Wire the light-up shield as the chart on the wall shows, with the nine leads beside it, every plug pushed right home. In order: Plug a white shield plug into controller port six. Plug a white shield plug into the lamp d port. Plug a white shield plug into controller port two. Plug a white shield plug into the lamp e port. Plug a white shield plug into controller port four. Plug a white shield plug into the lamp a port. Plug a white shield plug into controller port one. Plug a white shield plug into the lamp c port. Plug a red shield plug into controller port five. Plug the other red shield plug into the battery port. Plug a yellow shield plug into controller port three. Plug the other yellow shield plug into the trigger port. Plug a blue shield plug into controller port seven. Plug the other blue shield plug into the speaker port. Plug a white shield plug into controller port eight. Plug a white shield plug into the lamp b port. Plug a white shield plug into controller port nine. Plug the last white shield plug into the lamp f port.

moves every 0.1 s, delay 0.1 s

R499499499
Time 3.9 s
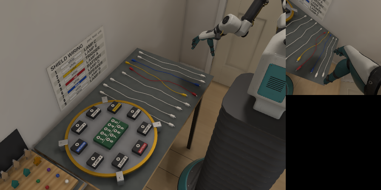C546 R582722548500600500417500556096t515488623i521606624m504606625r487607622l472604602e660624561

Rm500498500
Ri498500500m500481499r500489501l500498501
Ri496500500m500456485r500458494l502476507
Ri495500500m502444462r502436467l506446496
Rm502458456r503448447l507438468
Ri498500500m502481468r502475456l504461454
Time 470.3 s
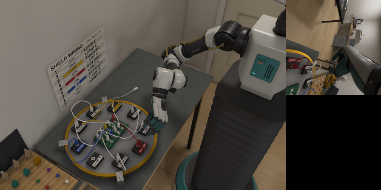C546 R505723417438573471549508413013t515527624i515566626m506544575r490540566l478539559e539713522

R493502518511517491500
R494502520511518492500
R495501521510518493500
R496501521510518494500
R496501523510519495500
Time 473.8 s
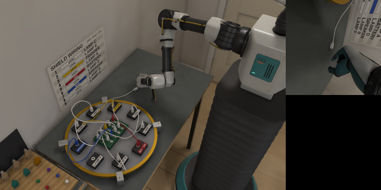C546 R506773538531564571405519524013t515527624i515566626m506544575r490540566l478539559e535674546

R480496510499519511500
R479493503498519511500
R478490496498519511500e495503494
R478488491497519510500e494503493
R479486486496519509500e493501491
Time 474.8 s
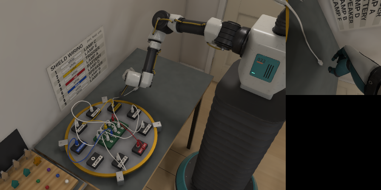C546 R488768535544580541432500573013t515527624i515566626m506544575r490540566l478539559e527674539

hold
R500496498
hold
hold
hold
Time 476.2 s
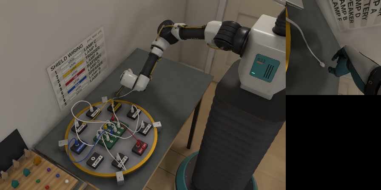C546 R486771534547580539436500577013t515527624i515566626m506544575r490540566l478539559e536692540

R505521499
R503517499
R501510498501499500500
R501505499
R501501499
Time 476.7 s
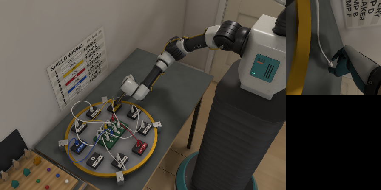C546 R488780534549577541436500577013t515527624i515566626m506544575r490540566l478539559e545709533

hold
hold
Rt500505500i500494500
hold
Rt500505500i500493500
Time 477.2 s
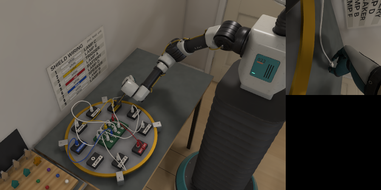C546 R488781534549577541436500577010t515529624i515565626m506543575r490540566l478539559e545710533

Rt500505500i501492499
Rt500504500i501492499
Rt500504500i501492499
Rt501503499i501495499
Rt501513495i502486494m500500497r500500498l501500498
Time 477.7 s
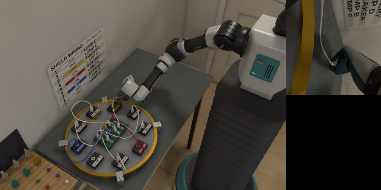C546 R488781534549577541436499577002t515534625i516558626m506543575r490540566l478539559e545710533

Rt502522491i504477489r500500497
Rt503525490i505475488m500500497l501500497
Rm500500497r500500497
Rm500500497r500500497l501500498
Rt504521492i504479491m500500497l500500498
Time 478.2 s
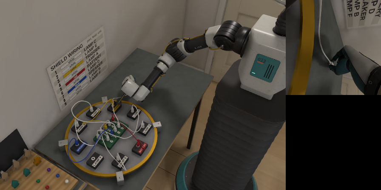C546 R488781534549577541436500577000t514535624i516556625m506544570r490540562l479539556e545710533

Rt504523491i504478490m500500497r500500497l500500498
Rt504524490i504476489m500500497l500500498
Ri505476489m500500497r500501497l500501498
R499497498m500500497l500501498
R498495498
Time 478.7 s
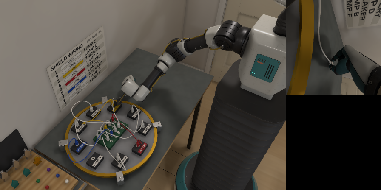C546 R488781534549577541436500577000t514536624i516556625m506544566r491541558l479540553e545710533

R497487497t503517494i503483493m500501497r499501498l500501498
R496481496t503510497i502489496
R494472496500500501500l500501499
R493465497r500502499
R491460496499501501500t502512496i502488495
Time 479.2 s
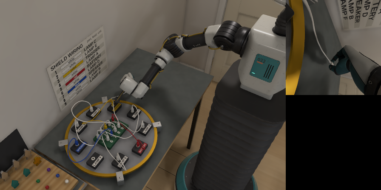C546 R486774533548577541436499577001t515535624i516556625m506545563r490542556l478541551e542705535

R489460494499501501500
R485463491498502503500t502515495i502485494
R480466488498503504500t502517494i503483493e464435487
R476470486496504505500t503520493i504481492e469445480
R474473485495505505500t503522491i504479490e484475486
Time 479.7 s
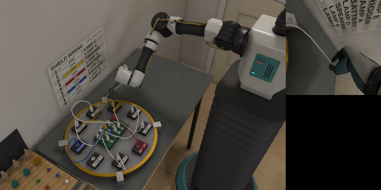C546 R479758530546580538438498578001t515535624i516556625m507545563r490543556l478542551e526676537

R472472487495505506500t502514495i500485494e490484489
R471472489495505507500t504513496i495485494e498503497
R469468489494505508500t507509497i499489496e496498495
R469466488493506509500t506511497i501489496e496496495
R474468489494505508500e495492495
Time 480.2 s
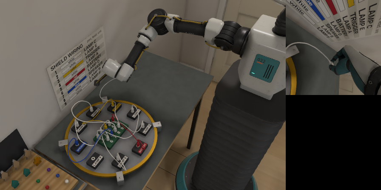C546 R464746523540588527445499583001t516535624i517557625m506545562r490543556l478542551e521669532

R482475491495503506500t501511496e499502498
R488481493496502504500e502510501
R491484494497501504500e501506500
R492485494497501504500e497491497
R490483495497501505500e498500497
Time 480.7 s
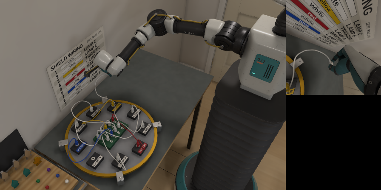C546 R455737519533593519449501586001t517535624i516557625m507545562r490543556l478542551e520669531

R489481492496502505500e503524497
R484473484494502508500e503538493
R478464475492501512500t500514496i502487495
R475457467492500516500t500512497i502489496
R476458461492499518500i502488496
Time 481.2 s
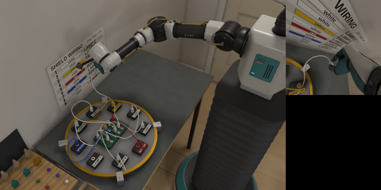C546 R446725512521597509450502587001t516535624i516556625m507545562r490543556l478542551e520676528

R480462455492498519500t501515495i502485494
R482465452493498520500t502518493i503483493
R485470449492498521500t503520493i504480492
R487473446492499520500t502522491i504478490
R490476444491500519500t503524490i504475488
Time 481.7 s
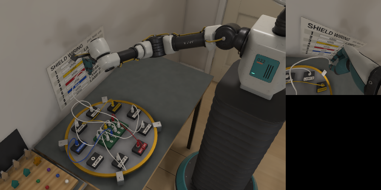C546 R435709490490599497448497586000t516536624i519557626m506545562r490543556l478542551e518690513

R491479440491501518500
R494482437490501517500
R496486435491501516500t506523490i504476489
R499490435491502514500t505520492i504479491
R502495434492502513500t505522491i504477490
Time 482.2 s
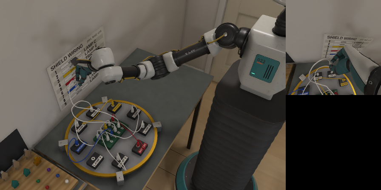C546 R430701462464592483450496587000t515536624i517556625m506545562r490543556l478542551e518700487

R506500435492501512500t505523490i504476488
R510506435493501512500t505521492i504478490
R515514439493501513500t505519493i503480491
R519521442493501513500t504512496i502488495
R523530449492500513500t503514495i502486494
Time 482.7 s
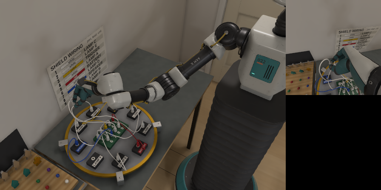C546 R433704432446581474453497588000t516535624i517556625m507545562r490543556l478542551e526706462

R525536456491500513500t502512496i501488495
R526543465492499511500
R523546474493499509500t502510497i502489496
R517550483494499506500
R512553490496500504500
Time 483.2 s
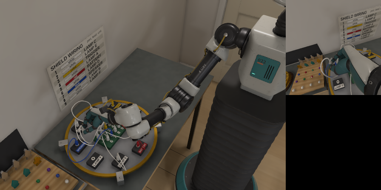C546 R442722413434567465453499588001t516535624i516557625m507545562r490543556l478542551e542719455

R507554496498500502500t501511497
R504553499
R502549500
R501545501
R502535501
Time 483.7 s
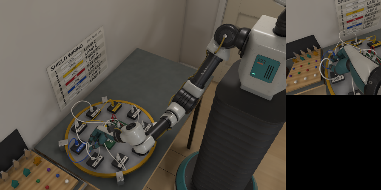C546 R444747411432564464453500588001t516535624i516557625m507545562r490543556l478542551e549725458

R502526501
R502516500
R502508500
R502502500
hold
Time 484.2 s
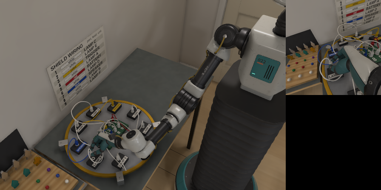C546 R445757411432564464453500588001t516535624i516557625m507545562r490543556l478542551e550725457

hold
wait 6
R501497501
R501496501
hold
hold
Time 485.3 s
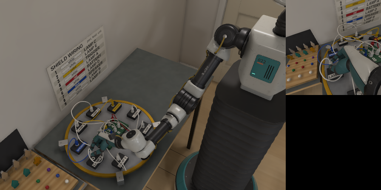C546 R445757412432564464453500588001t516535624i516557625m507545562r490543556l478542551e550725458

hold
R502500500
R502501500
R503505499501499501500
R503507499502499502500
R504509499503500502500
R503507499
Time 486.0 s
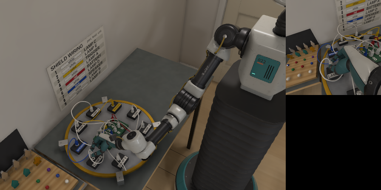C546 R445759412432564464452499588001t516535624i516557625m507545562r490543556l478542551e551725458

R502506499t500511496
R501505500
R501504500
R502504500
R502504500t500513496i502485495
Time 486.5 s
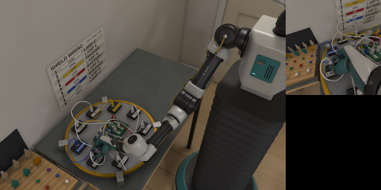C546 R445763411431564465453497588001t516535624i516557625m507545562r490543556l478542551e551725456

Rt501516495i503483494
R501503500t501518493i503481492
Rt502521492i504478490
Rt502523491i504476489
Rt502524490i505475488
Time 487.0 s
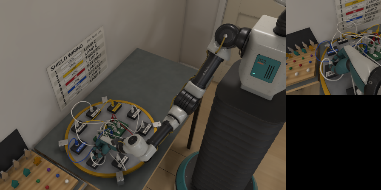C546 R445763411431563465453497588000t516535624i516556625m507545562r490543556l478542551e551725456

hold
R502503499
R502504499
R502505498
R502507498
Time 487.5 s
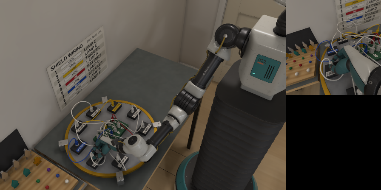C546 R445763411431563465453497588000t516535624i516556625m507545562r490543556l478542551e550725456

R501508497
R500509498
R500509499
R501509501
R502509502
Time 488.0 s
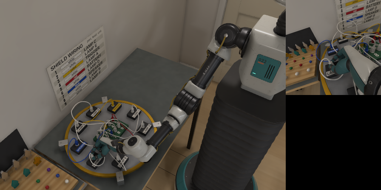C546 R445764411430563465453497588000t517536624i516556625m507545562r490543556l478542551e550724455

R503509502
R504509501
R504507500
R504506498
R504506497
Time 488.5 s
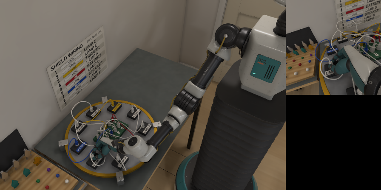C546 R445765411430563465453497588000t518536624i516556625m507545562r490543556l478542551e550724456

R503506496
R502507496
R501507497
R500507498
hold
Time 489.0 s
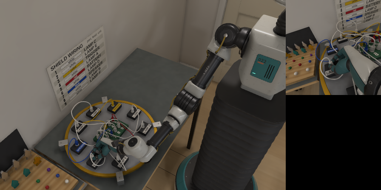C546 R445765411430563466453496588000t518536623i516557625m507545562r490543556l478542551e550724455

R502507499
hold
hold
hold
R502503500t500521492i504477490m500500501r500500501l500500501
R502500500t499510496i502489495m500500504r500499502l501499503
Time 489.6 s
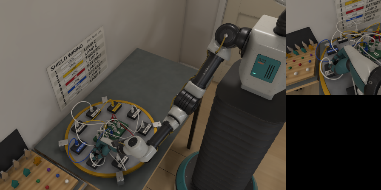C546 R445765411430563465453497588000t518536623i516557625m507545562r490543556l478542551e550724455

R501499500t498497500i500503499m500499509r500498505l501498507
Rt498493501i499508500m500499507r500497508l500499505
Rt497492501i498508500r500498507l500499503
Ri498507501m500500502l500500502
R502496501t499498500i499502500m500500502r500500502
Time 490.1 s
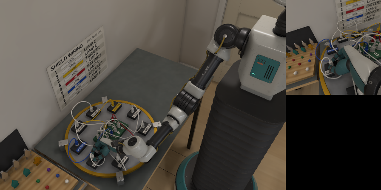C546 R445766411431564465453497588008t516530624i516563625m507544571r490540564l478540557e550724455

Rm500500502l500500502
R503496501i500499500m500500502r500500501
R503495501
R506492503
R508488504500500501500
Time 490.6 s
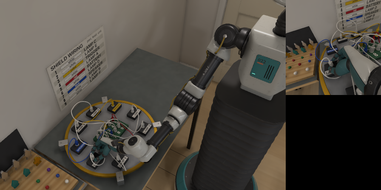C546 R446765411431564466453497588011t515528624i515565626m507544573r490540566l478540559e551725456

R511482506
R512475506
R511467506
R509460504
R507454503
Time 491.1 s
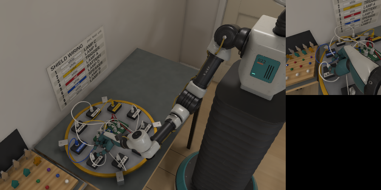C546 R450756413431563465453497588011t515528624i515565626m507544573r490540566l478540559e554729461

R505448502
R503445501
R502444501t500498500i500502500
R501442500498500501500
R501442500496501502500t500495500i500506500
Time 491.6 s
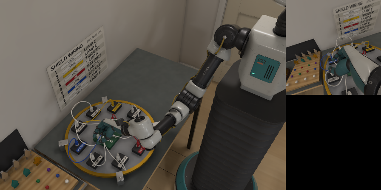C546 R452733414431563465453497588012t515528624i515565626m507544574r490540566l478540559e553728461

R501439499492501503500t501494500i500506500
R502438499490502504500
R502436499487502506500t500491500i500508500
R501435499485502507500t500495500i500505500
R501436500483501508500t500492500i500508500
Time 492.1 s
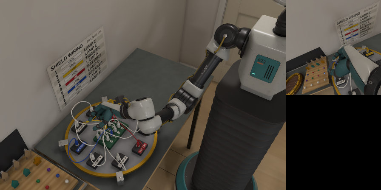C546 R452706414427555459454505589023t515520624i515573626m507544574r490540566l478540559e547723456

R502439501484501508500t500496500i500504500
R503446501486501507500t500495500i500504500
R503456501488501505500
R503468501491501504500
R502479501
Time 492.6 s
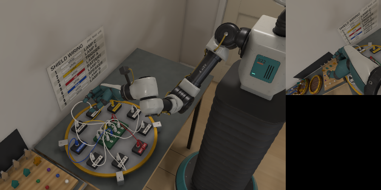C546 R451680413421536450455521586035t515512624i515581626m507544574r490540566l478540559e541716451

R502489500498500501500
hold
hold
hold
hold
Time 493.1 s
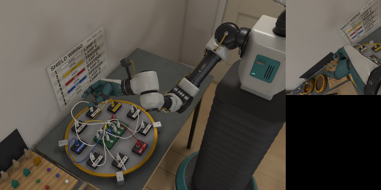C546 R452674413420532448455525586036t515512624i515581626m507544574r490540566l478540559e540714450

hold
hold
hold
hold
hold
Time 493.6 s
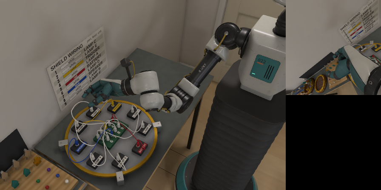C546 R452674413420532448454525586036t515512624i515581626m507544574r490540566l478540559e540714450

done
